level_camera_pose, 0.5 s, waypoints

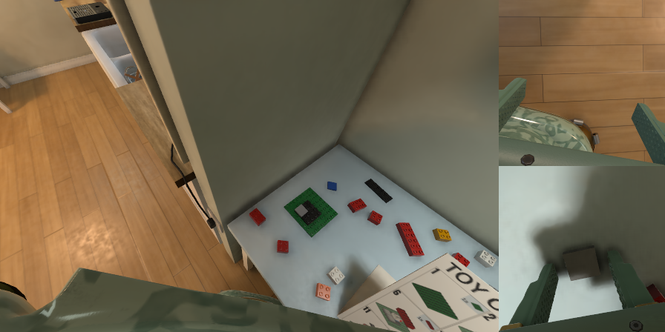R 676 605 -107, 0 100 -1, 74 -1 -67, 52. L -331 849 -146, -33 93 -15, -40 0 92, 110. Base. Camera 1362, 0 81 59, 100 0 0
R669651223500600499574499433052 L417712214467593485460500592110 B500500500

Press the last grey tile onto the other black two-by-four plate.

R669652223500600499574499433044
